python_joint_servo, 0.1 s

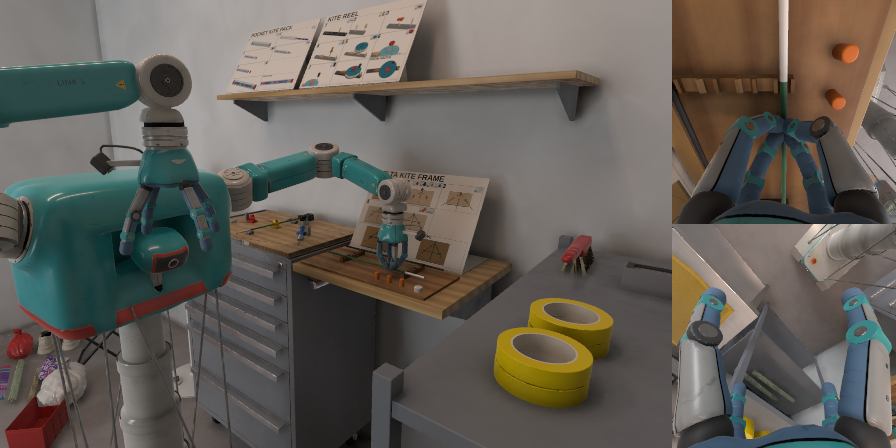R joints 116 55 -77 99 122 -98 -19, 395 -142 269, 0 0 -100, 0 100 0, 126, tips 0 -73 123, 72 0 123, 0 72 123, -72 0 123. L joints 71 96 -80 98 -78 76 -34, 408 516 36, 0 0 -100, 63 -78 0, 0, tips 0 5 121, 7 0 122, 0 -7 122, -7 0 121. Torso joints 480. Base. Camera 936 -492 431, -56 79 -24, 81 58 0
right.servo_j([2.028, 0.967, -1.341, 1.726, 2.138, -1.708, -0.337])
right.gripper.move(0.126)
right.move_thumb(0.000, -0.073, 0.123)
right.move_index(0.072, 0.000, 0.123)
right.move_middle(0.000, 0.072, 0.123)
right.move_ring(-0.072, 0.000, 0.123)
left.servo_j([1.240, 1.667, -1.393, 1.718, -1.369, 1.327, -0.591])
left.gripper.move(0.000)
left.move_thumb(0.000, 0.005, 0.121)
left.move_index(0.007, 0.000, 0.122)
left.move_middle(0.000, -0.007, 0.122)
left.move_ring(-0.007, 0.000, 0.121)
torso.move(0.480)
base.move(0.000, 0.000, 0.000)

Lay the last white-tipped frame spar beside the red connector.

left.servo_j([1.250, 1.675, -1.384, 1.719, -1.363, 1.345, -0.593])
left.move_thumb(0.000, -0.019, 0.100)
left.move_index(-0.027, 0.000, 0.088)
left.move_middle(0.000, 0.026, 0.088)
left.move_ring(0.027, 0.000, 0.088)
